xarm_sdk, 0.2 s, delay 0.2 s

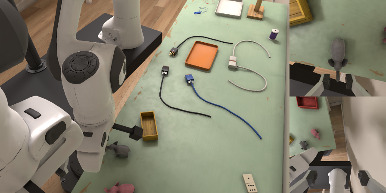R 426 -363 250, 0 0 -100, 0 -100 0, 80. L 356 -167 50, 0 0 -100, 44 -90 0, 30. Camera 634 -372 610, -37 55 -75, 84 54 -2
right.set_servo_cartesian([426.2, -363.2, 249.8, 180.0, 0.0, 0.0])
right.set_gripper_position(850)
left.set_servo_cartesian([356.1, -166.9, 50.2, -179.8, 0.0, 26.2])
left.set_gripper_position(314)

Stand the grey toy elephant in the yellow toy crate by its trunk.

right.set_servo_cartesian([426.1, -363.1, 249.9, 180.0, 0.0, 0.0])
left.set_servo_cartesian([356.4, -166.8, 42.5, -179.9, 0.0, 26.2])
left.set_gripper_position(0)
